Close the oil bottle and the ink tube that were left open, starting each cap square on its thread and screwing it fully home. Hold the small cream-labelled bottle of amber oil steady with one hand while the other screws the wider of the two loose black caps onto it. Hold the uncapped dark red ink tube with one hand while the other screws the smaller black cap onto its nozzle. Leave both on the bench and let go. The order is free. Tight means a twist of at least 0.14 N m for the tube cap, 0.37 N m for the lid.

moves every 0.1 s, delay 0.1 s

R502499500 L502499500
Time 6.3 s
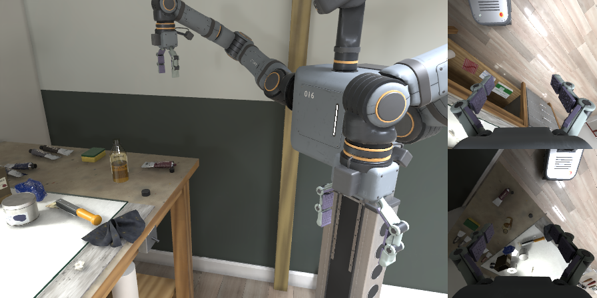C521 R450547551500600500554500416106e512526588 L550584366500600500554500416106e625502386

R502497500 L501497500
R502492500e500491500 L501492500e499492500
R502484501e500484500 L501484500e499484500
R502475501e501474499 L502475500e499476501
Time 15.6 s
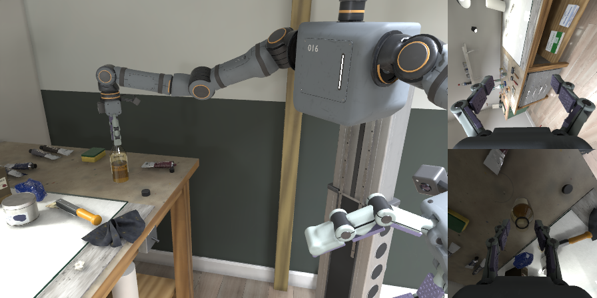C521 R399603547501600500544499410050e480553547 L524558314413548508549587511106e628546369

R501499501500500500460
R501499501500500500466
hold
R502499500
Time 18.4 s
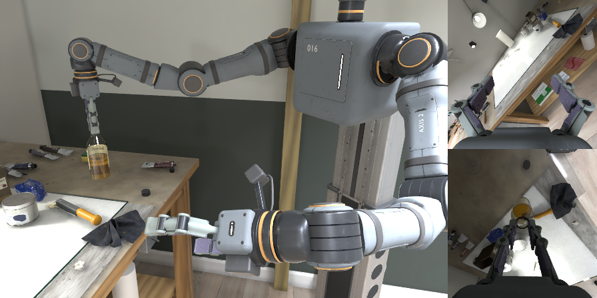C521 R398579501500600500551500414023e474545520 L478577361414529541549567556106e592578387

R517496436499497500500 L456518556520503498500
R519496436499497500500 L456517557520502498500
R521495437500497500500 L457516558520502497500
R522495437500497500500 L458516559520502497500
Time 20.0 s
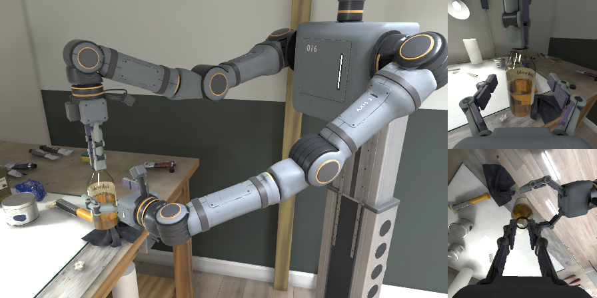C521 R427576431500600499559500419023e489541481 L429595430421500561561501579090e549572422

R507498498
L503499499500500499460
hold
L503498501500500500500
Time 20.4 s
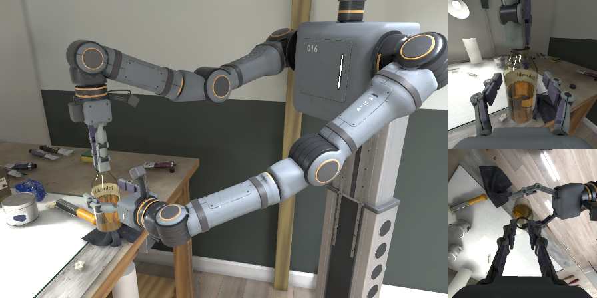C521 R429576430500600499559499419023e491542480 L429596430421500561561500579075e548571422

R502498502501500500500
hold
hold
hold
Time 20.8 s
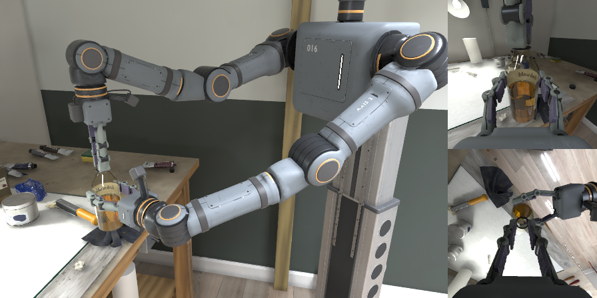C521 R429576430500600500559500419023e490542480 L429596430421500561561500579058e548571422

hold
R502499501500500500517
hold
hold
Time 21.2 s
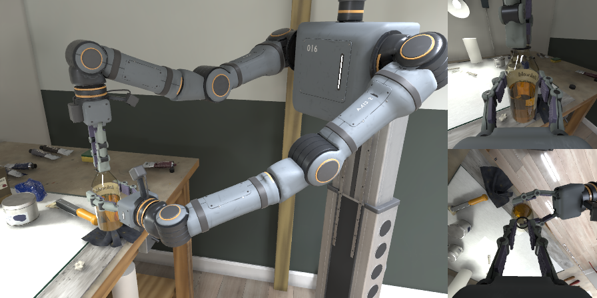C521 R429576430500600500559500420026e490541480 L429596430421500561561500579057e548571422

hold
hold
hold
R503491501500500501510
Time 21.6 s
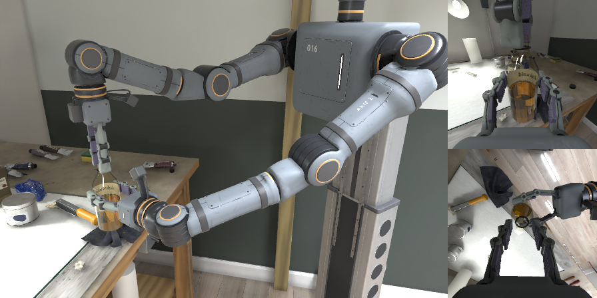C521 R429576430500600500559500419040e490541480 L429596430421500561561500579057e548571422

R502476501
R494469509499495501500
R479474523498487501500
R468492540497478501500
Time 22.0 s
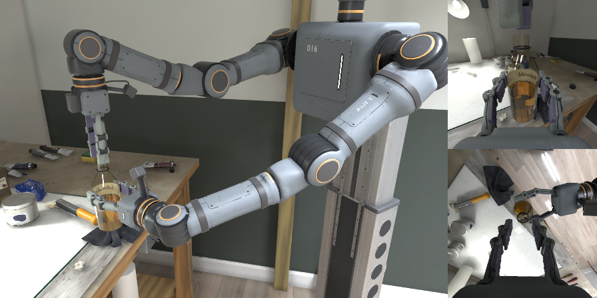C521 R428570431499600500561500421040e490539479 L429596430421500561561500579057e548571422

R464514554496472501500
R470533563497470501500
R481547566498471501500
R493553567499472502500
